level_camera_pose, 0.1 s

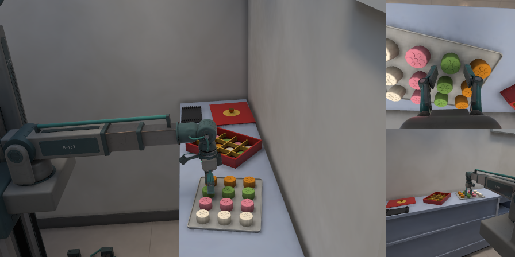R 8 891 1333, 0 100 0, -10 0 99, 58. Base. Camera 938, -3 44 90, 100 6 0
R502723583500600500490500599058 B500500500

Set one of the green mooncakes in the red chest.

R502724583
